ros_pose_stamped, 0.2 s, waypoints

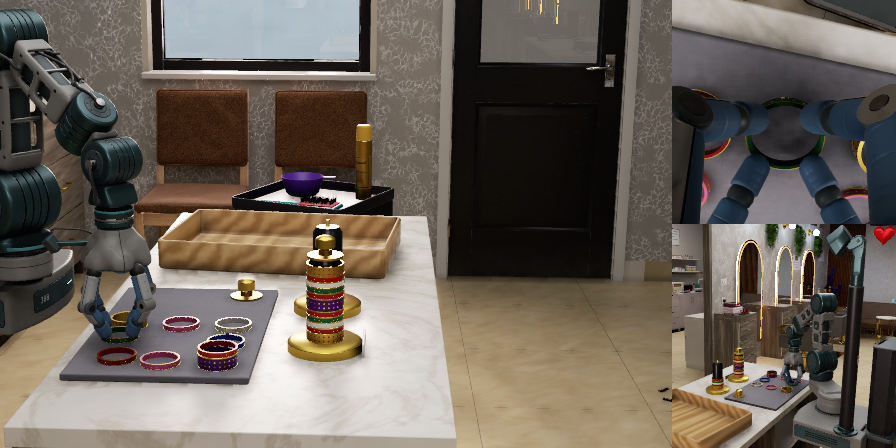R 390 -229 934, 0 0 -100, 46 89 0, 39, tips 0 -28 156, 29 0 155, 0 30 156, -29 0 155. Base. Camera 983 -1840 1494, -15 96 -23, 99 15 0
pose: {position: {x: 0.3896, y: -0.2286, z: 0.9344}, orientation: {x: 0.235, y: 0.972, z: 0.000, w: 0.000}}
gripper: {position: 0.0387}
thumb: {thumb_x: 0.0000, thumb_y: -0.0276, thumb_z: 0.1557}
index: {index_x: 0.0289, index_y: 0.0000, index_z: 0.1553}
middle: {middle_x: 0.0000, middle_y: 0.0301, middle_z: 0.1557}
ring: {ring_x: -0.0289, ring_y: 0.0000, ring_z: 0.1555}
base: {forward: 0.0000, left: 0.0000, turn_left: 0.000}

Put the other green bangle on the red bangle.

pose: {position: {x: 0.4222, y: -0.2411, z: 0.9533}, orientation: {x: 0.236, y: 0.972, z: 0.000, w: 0.000}}
gripper: {position: 0.0237}
thumb: {thumb_x: 0.0000, thumb_y: -0.0226, thumb_z: 0.1537}
index: {index_x: 0.0198, index_y: 0.0000, index_z: 0.1515}
middle: {middle_x: 0.0000, middle_y: 0.0202, middle_z: 0.1518}
ring: {ring_x: -0.0190, ring_y: 0.0000, ring_z: 0.1516}
